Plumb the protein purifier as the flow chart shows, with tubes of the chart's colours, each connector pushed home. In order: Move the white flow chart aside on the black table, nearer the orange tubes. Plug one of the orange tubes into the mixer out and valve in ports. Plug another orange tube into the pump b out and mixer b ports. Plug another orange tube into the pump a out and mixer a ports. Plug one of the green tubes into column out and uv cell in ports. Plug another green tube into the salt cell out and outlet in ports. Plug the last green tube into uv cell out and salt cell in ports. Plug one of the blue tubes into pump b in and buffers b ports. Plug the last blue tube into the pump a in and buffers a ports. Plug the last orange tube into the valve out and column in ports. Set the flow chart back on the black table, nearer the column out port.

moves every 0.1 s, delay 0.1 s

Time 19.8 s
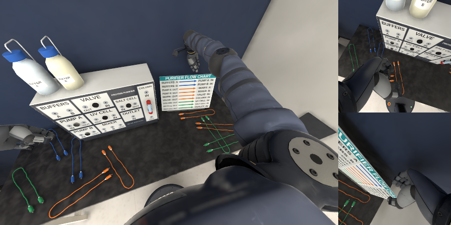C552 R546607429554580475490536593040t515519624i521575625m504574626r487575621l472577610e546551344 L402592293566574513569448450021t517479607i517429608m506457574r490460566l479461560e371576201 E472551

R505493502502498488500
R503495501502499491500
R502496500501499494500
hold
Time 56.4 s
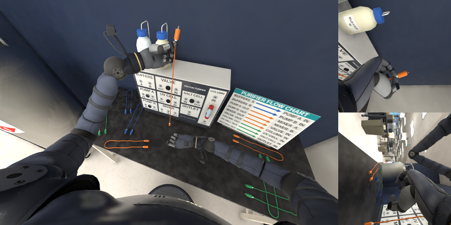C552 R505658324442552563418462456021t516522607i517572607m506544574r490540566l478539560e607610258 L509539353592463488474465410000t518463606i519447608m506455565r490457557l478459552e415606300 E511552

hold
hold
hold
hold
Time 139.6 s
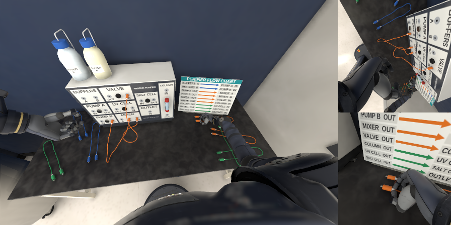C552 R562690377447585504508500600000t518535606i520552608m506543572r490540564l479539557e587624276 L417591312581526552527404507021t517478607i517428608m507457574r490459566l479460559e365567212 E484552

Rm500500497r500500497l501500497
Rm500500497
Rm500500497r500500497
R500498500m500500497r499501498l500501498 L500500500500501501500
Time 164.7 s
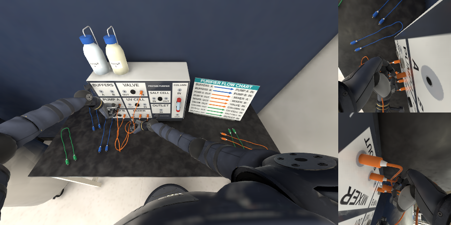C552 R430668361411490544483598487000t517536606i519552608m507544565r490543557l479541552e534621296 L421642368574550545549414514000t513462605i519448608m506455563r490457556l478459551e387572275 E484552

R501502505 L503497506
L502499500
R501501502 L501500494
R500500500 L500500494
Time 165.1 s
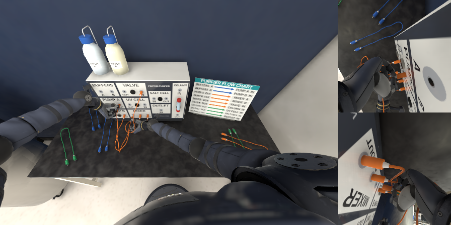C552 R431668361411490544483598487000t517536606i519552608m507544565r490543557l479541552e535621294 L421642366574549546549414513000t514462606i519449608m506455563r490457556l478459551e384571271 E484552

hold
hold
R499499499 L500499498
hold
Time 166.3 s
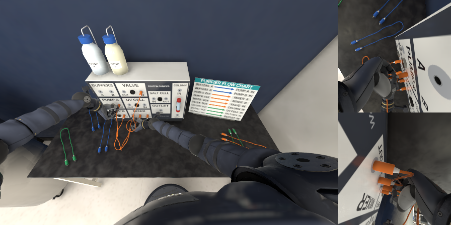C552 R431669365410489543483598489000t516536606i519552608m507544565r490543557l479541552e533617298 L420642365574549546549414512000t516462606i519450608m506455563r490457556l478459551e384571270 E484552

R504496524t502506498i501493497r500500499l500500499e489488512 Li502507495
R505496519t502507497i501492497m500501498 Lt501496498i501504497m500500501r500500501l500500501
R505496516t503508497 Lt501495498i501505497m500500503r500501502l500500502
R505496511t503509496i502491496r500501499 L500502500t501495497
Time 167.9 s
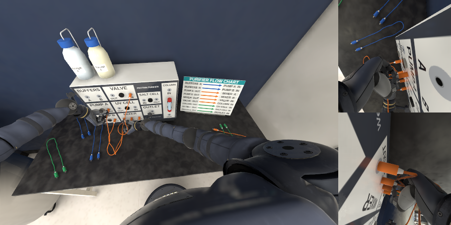C552 R407668349404489526485598486000t517536607i519551608m507545563r490543556l478541551e521616306 L397642346565549558546414522000t517462607i519450608m506456566r490458558l478459553e378571247 E473552

hold
hold
hold
hold
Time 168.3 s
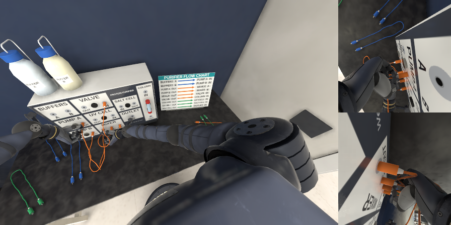C552 R390668333401489510488598484000t517536607i519551608m507545563r490543556l478541551e509616308 L380642329555549568542414529000t517462607i519450608m506456566r490458558l478459553e377571228 E464552

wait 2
L500499499
R502500497t501506497i501496497m500499501r500499501l500500501 Lt501498498i500501498m500500501r500500501l501501501
Rt500497499i499507499m500501504r500500503 L499498498t501506500i499490500m500501503r499500503l501501504
R504501497t500488500i498518500m500499509r500498508l501498504 L498497496t500513500i498481500m500500505r500501504l500501504
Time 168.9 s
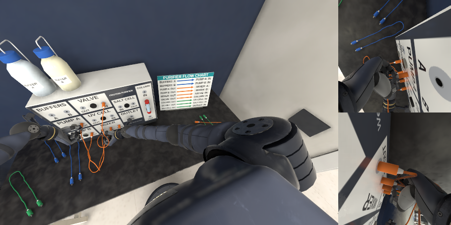C552 R390668333401489510488598484000t517535606i519553607m507545564r490543557l478541552e510616308 L380642329555549568542414529000t517464607i519447608m506456567r490458560l479460554e377571227 E464552

R509502496t499488500i497520500m499499509r500498505l501498507 L494494490t500515500i498480500m500499504
R514502497t499489502r500499503 L489489484m500499504r500500502l500500502
R518500494t499495500i499505500m500500503r500500502 L490479474502500498500i499495500m500501504r500500502l500500502e489487470
R521496489i500501500m500500502l500500502 L497470465504500495500t500501500e487484455
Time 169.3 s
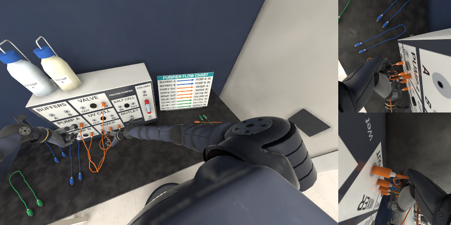C552 R395669332401489510488598484021t516522607i517572608m506544573r490541563l479539558e516618310 L376637322555548568541413528021t517478607i517428608m506456573r490459563l478460558e374568220 E464552

R523490483r500500502 L509463458506499493500r500500502e489485444
R524484484 L520458454506499492500r500500502l500501501e493484440
R527478492499500501500r500499501e535515489 L524455453506499493500
R531476500497499501500r500499501e536514488 L524455454505499493500r500501501
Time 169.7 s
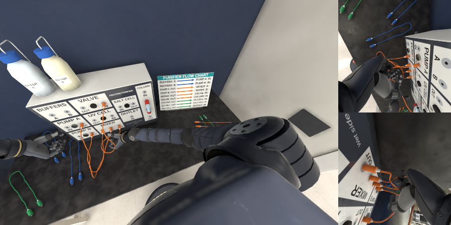C552 R406663326401489510488598483021t516522606i517572608m506544574r490541565l479539560e531624308 L382619304557536573532407521021t517478607i517428608m506457574r490459566l478461559e371561195 E464552

R533476504496499501500e535510488 L522454457504499494500l501500500
R534477504496499501500e533508487 L520454460503500495500
R536478503498499500500e531509481 L517459464502500497500
R539480503500500498500e529511473 L514465469502500497500
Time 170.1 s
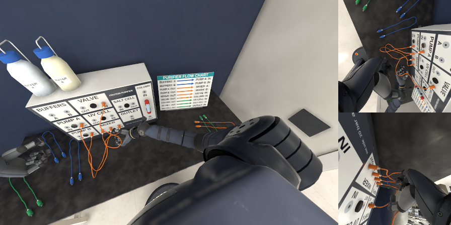C552 R420653328401490509488597478021t516522606i517572608m506544574r490540566l479539560e545628302 L391600286558529576525405517021t517478607i517428608m506457574r490460566l479461559e375555173 E464552

R548490504504504494500e528513461 L510472478
R557501507507507490500e527513450 L507481485501500498500
R562509508508509487500e524510444 L504490493
R563512508507509487500e521506447
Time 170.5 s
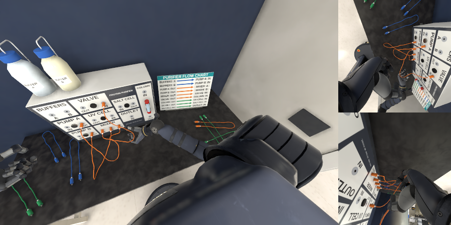C552 R444652331401502517500599487021t516522606i517572608m506544574r490540566l479539560e557633283 L394591279558526577523404516021t517478607i517428608m506457574r490460566l479461559e379553166 E464552

R563514508506509487500e524500456
R563515507506509487500e524497461
R563515507505510486500e522494464
R562516506504510486500
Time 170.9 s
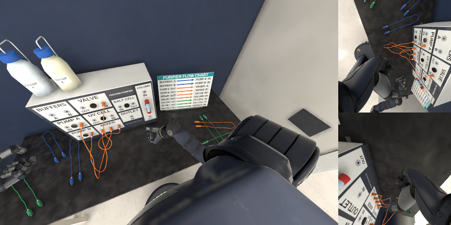C552 R472658335407519530519598494021t516522606i517572608m506544574r490540566l479539560e568632266 L394591279559526577522404516021t517478607i517428608m506457574r490460566l479461559e379553166 E464552

R561515506503510486500
R562516506502510486500e519490475
R562515505501511485500e510492472
R561515504500511484500
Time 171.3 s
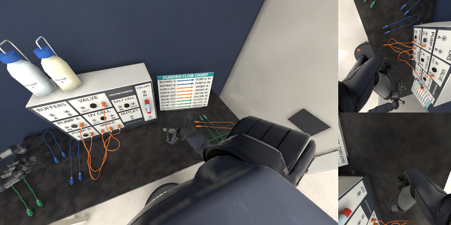C552 R499665338418537544538592493021t516522606i517572608m506544574r490540566l479539560e576628255 L394591279559526577522404516021t517478607i517428608m506457574r490460566l479461559e378553166 E464552

R561514504500512484500
R561514505499512484500
R561513504497512484500e513492493
R561512504496512484500e510494496
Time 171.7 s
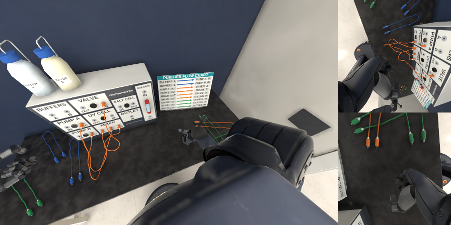C552 R526672340438555555557581483021t516522606i517572608m506544574r490540566l479539560e582624249 L394591279559526577522404515021t517478607i517428608m506457574r490460566l479461559e379553166 E464552

R562511504495512484500e503497495
R562510504494513484500e497501496
R562509503493513484500
R561508504493512484500e497503505
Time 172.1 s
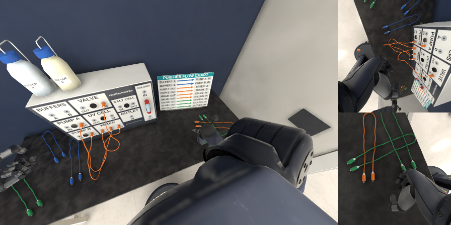C552 R554677342463572559569563466021t516522606i517572608m506544574r490540566l479539560e583623249 L394591279559526577522404516021t517478607i517428608m506457574r490460566l479461559e379553166 E464552

R562507504492512485500e495505508
R563506503491512485500e498504512
R563504504491512485500e495506516
R563503504491512486500
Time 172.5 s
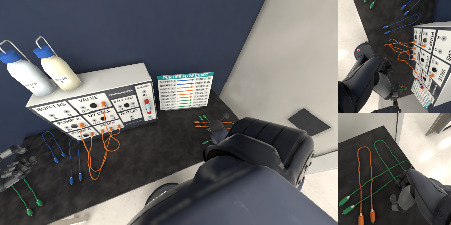C552 R582679343491584553574542447021t516522606i517572608m506544574r490540566l479539560e582625253 L394591279559526577523404516021t517478607i517428608m506457574r490460566l479461559e378553166 E464552

R562503504491512486500
R562501505490512486500
R562500504490512486500e516494531
R560499504490512487500e517492532
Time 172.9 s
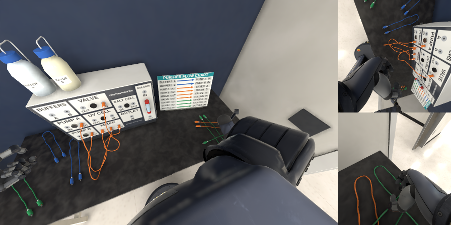C552 R610680345516590540569519430021t516522606i517572608m506544574r490540566l479539560e586624264 L394591279559526577522404516021t517478607i517428608m506457574r490460566l479461559e379553166 E464552

R554499503491511488500e513492532
R544500503492509489500
R528504502495506493500
R515508501
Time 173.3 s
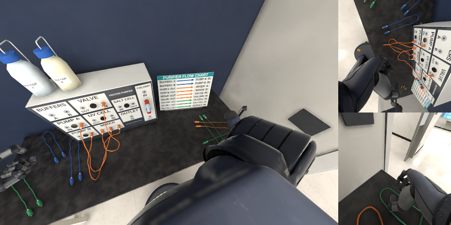C552 R630681345534590527561501420021t516522606i517572608m506544574r490540566l479539560e590621276 L394591279559526577523404516021t517478607i517428608m506457574r490460566l479461559e378553166 E464552

R506506500
R501502500500500500500
hold
hold
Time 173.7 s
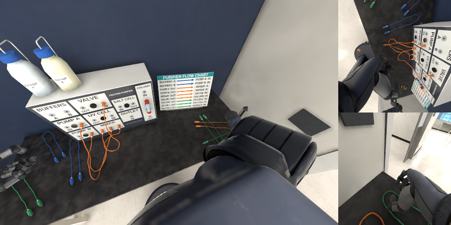C552 R631683346535590526560500420021t516522606i517572608m506544574r490540566l479539560e590621277 L394591279559526577522404516021t517478607i517428608m506457574r490460566l479461559e379553166 E464552

R500504498t501504500i500496500
R501509496t501505500i501495500
R502514494i501495500
R502517495i501495500
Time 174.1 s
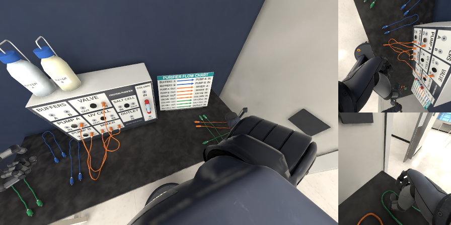C552 R632686344535590526560500420015t517526606i518568608m506544574r490540566l479539560e589622276 L394591279559526577522404516021t517478607i517428608m506457574r490460566l479461559e379553166 E464552

R501519496t500501500i500495500
R500517498t500502500i500495500
R499513499t500503500i500495500
R500509500t501504500i501495500
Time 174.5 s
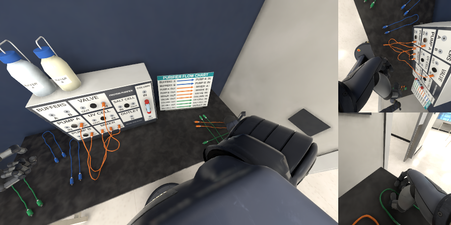C552 R632693343535590526560500420010t517528607i518562608m506544574r490540566l479539560e587623277 L394591279559526577522404516021t517478607i517428608m506457574r490460566l479461559e379553166 E464552

R500505500t501504500i501495500
Rt500503500i500495500
Rt499504500i500495500
Rt499504500i500495500
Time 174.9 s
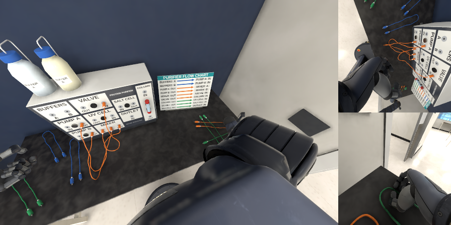C552 R632694343535590527560500420003t518532606i519556607m506544574r490540566l479539560e587623278 L394591279559526577522404515021t517478607i517428608m506457574r490460566l479461559e379553166 E464552

Rt499504500
Rt499504500i500496500
hold
R501502499t499503500i500498500
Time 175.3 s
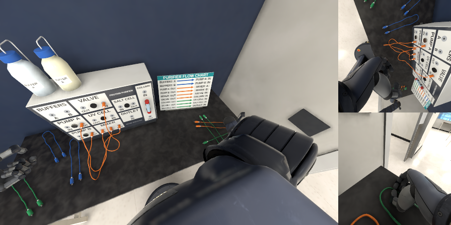C552 R632694343535590527560500420000t518536606i519552607m506544574r490540566l479539560e587623278 L394591279559526577522404515021t517478607i517428608m506457574r490460566l479461559e379553166 E464552

R501499499t500503500i501496499
R500496499
R500490500t500504500i501496499
R500485500t500505500e507496496
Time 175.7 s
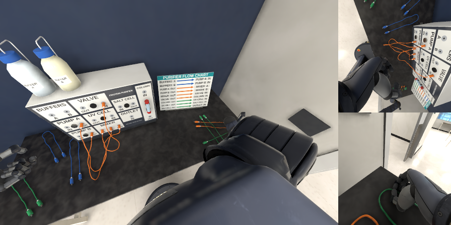C552 R632692343535590526560500420000t518538607i520551608m506544574r490540566l479539560e587623277 L394591279559526577523404516021t517478607i517428608m506457574r490460566l479461559e378553165 E464552

R500481500t500501499i500499499e509495495
R500480500t500504497i500496497m500500499l500500499
R501486500t501507496i501493495m500500497r500500497l500500497
Rt501510495i502491494l501500497
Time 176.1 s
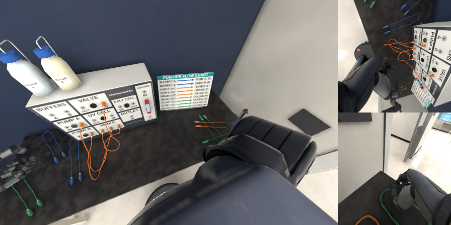C552 R632684343535590526560500420000t518538607i520551608m506544573r490540565l478539559e590621275 L394591279559526577522404516021t517478607i517428608m506457574r490460566l479461559e379553166 E464552

Rm500500497r500500497
Rm500500497r500500497l501501498
Rm500500497l501500498
Rm500500497r500500497l500500498
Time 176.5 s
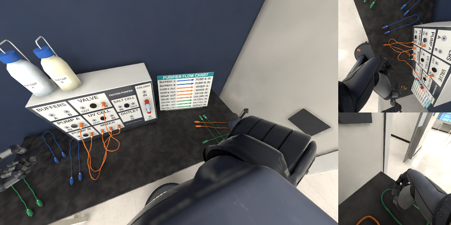C552 R632684343535590526560500420000t517538607i519551608m506544569r490540561l479540555e590621275 L394591279559526577522404516021t517478607i517428608m506457574r490460566l479461559e379553166 E464552

Rm500500497r500500497l500500498
Rm500500497l500500498
Rm500500497r500501498l500501498
Rm500500497r500501498l500501498
R499497501
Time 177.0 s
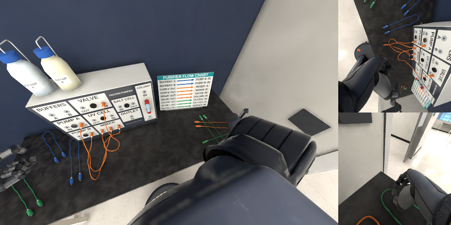C552 R632684343535590526560500420000t517538607i519551608m506544565r491540558l479540553e590621275 L394591279559526577522404516021t517478607i517428608m506457574r490460566l479461559e378553166 E464552

R498492505m500501498r499501499l500501499
R497484511l500501499
R494476517r499501499
R492469522r500502499
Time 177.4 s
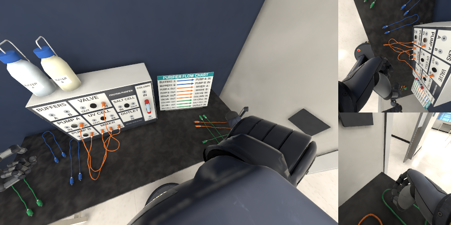C552 R631679346535590526560500420000t517538607i519551608m506545563r490541557l478541551e590620277 L394591279559526577523404516021t517478607i517428608m506457574r490460566l479461559e378553166 E464552

R492464525
R492461526e506491523
R491461527e506489525
R491461527e504489527
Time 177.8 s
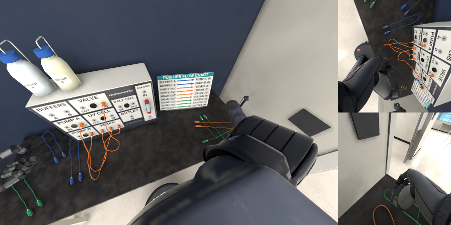C552 R628664357535590526560500420000t517538607i519551608m506545563r490543556l478542551e592617287 L394591279559526577522404516021t517478607i517428608m506457574r490460566l479461559e379553166 E464552

R492461527
R493463526e489498527
R494472519e466514524
R495481512e465514519
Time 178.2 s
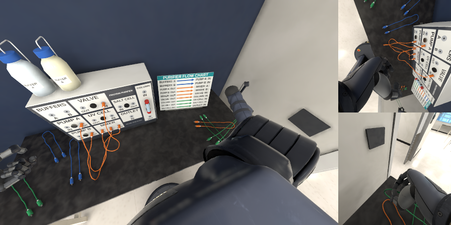C552 R624648368534590527560501420000t517538607i519551608m506545563r490543556l478542551e586617298 L394591279559526577523404516021t517478607i517428608m506457574r490460566l479461559e378553166 E464552

R495484510e474507517
R496483511e479502518
R495477515e475499525
R493468522e471493533
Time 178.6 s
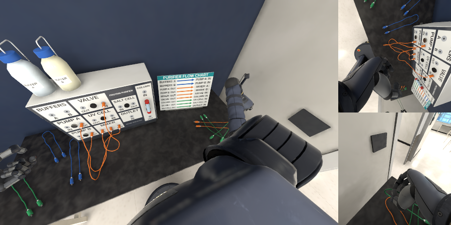C552 R622640373534590526560500420000t517538607i519551608m506545563r490543556l478542551e575618307 L394591279559526577523404516021t517478607i517428608m506457574r490460566l479461559e379553166 E464552

R492462526e472487539
R491460527e475481539
R491460527e475477538
R492461526500500499500e473473537
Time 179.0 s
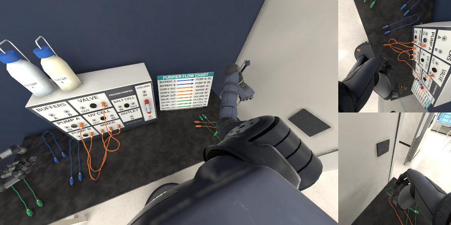C552 R618624384534590526560500420000t517538607i519551608m506545563r490543556l478542551e564611323 L394591279559526577522404516021t517478607i517428608m506457574r490460566l479461559e379553165 E464552

R492461526e472469536
R491461526e473465534
R502463519501493496500e479477521
R519467507501483492500e486496505
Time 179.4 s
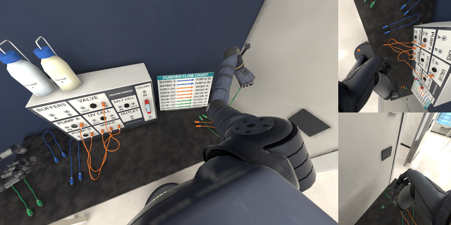C552 R615607395535590526561500421000t517538607i519551608m506545563r490543556l478542551e553598336 L394591279559526577523404516021t517478607i517428608m506457574r490460566l479461559e379553166 E464552

R529472494501479489500e497513492
R531476484500481488500e508521483
R528479474497483486500
R522480466495485483500
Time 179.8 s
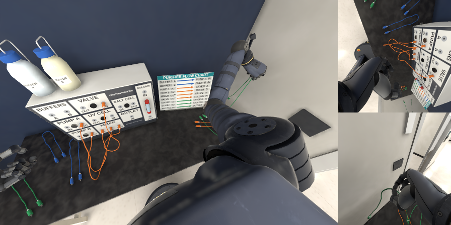C552 R627595392539584537580489441000t517538607i519551608m506545563r490543556l478542551e555606330 L394591279559526577522404515021t517478607i517428608m506457574r490460566l479461559e379553166 E464552

R513484460492488483500
R506489456491491483500
R502494453490495484500
R500498452489498485500
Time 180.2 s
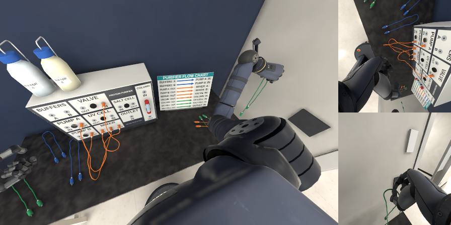C552 R633589375553577535583462458000t517538607i519551608m506545563r490543556l478542551e560620314 L394591279559526577522404516021t517478607i517428608m506457574r490460566l479461559e379553166 E464552

R499499454489499487500e509524457
R498498455489501487500
R498490464491502489500
R499481477494502493500
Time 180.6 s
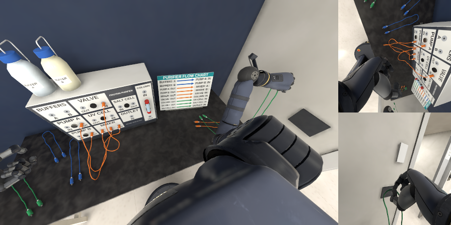C552 R633588355568569524573440467000t517538607i519551608m506545563r490543556l478542551e563628297 L394591279559526577522404516021t517478607i517428608m506457574r490460566l479461559e378553166 E464552

R499478490497501497500
R500481497498501499500
R500489500
hold
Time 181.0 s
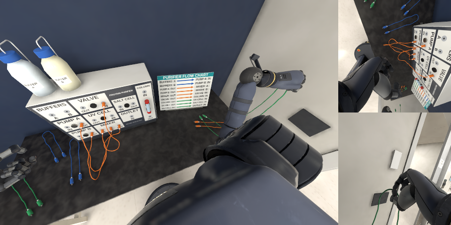C552 R633579350571567520570436469000t517538607i519551608m506545563r490543556l478542551e565626300 L394591279559526577522404516021t517478607i517428608m506457574r490460566l479461559e379553166 E464552

R500499500
hold
hold
hold
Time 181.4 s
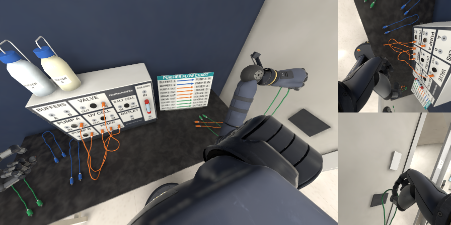C552 R633579350571567520570436468000t517538607i519551608m506545563r490543556l478542551e565626301 L394591279559526577522404516021t517478607i517428608m506457574r490460566l479461559e379553166 E464552

hold
E490499
E465495
E433491
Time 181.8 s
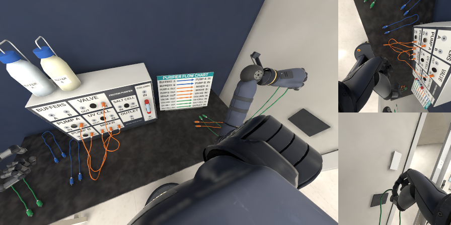C552 R630579353571567521570436470000t517538607i519551608m506545563r490543556l478542551e564626302 L393591277557526578522404516021t517478607i517428608m506457574r490460566l479461559e380553163 E463552

E405488
E393487
E401488
E429491
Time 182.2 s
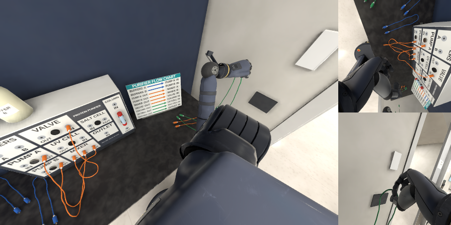C549 R575580392558567546576436498000t517538607i519551608m506545563r490543556l478542551e533627319 L384592232524526594515404523021t517478607i517428608m506457574r490460566l479461559e414554122 E441549

hold
hold
hold
hold
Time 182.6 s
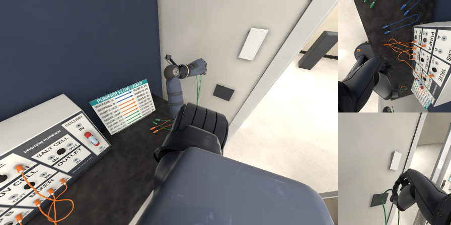C548 R544580402548567556575436512000t517538607i519551608m506545563r490543556l478542551e516627323 L385593210506526596510404525021t517478607i517428608m506457574r490460566l479461559e435555107 E430547

hold
hold
hold
hold
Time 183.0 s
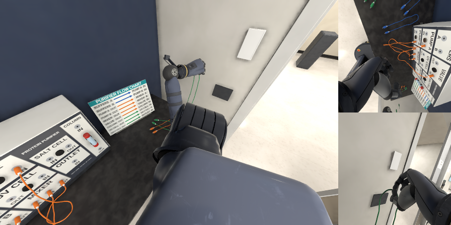C548 R544580402548567556575436513000t517538607i519551608m506545563r490543556l478542551e515627323 L385593210506526596510404525021t517478607i517428608m506457574r490460566l479461559e436555107 E430547

hold
hold
hold
hold
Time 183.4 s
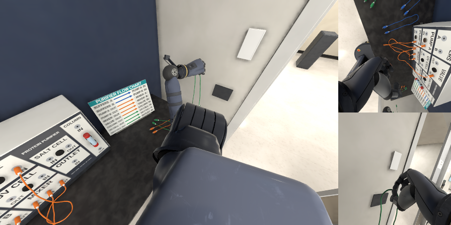C548 R544580402548567556575436513000t517538607i519551608m506545563r490543556l478542551e515627323 L385593210506526596510404525021t517478607i517428608m506457574r490460566l479461559e436555107 E430547

hold
hold
hold
hold
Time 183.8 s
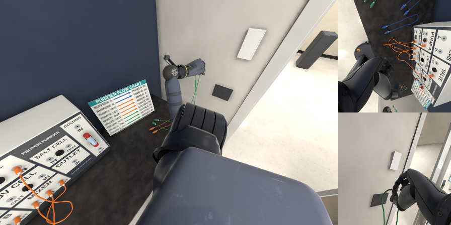C548 R544580402548567556575436513000t517538607i519551608m506545563r490543556l478542551e515627323 L385593210506526596510404525021t517478607i517428608m506457574r490460566l479461559e436555107 E430547

hold
hold
hold
hold
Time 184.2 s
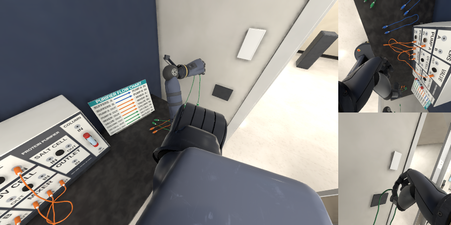C548 R544580402548567556575436513000t517538607i519551608m506545563r490543556l478542551e515627323 L385593210506526596510404525021t517478607i517428608m506457574r490460566l479461559e436555107 E430547

hold
hold
hold
hold
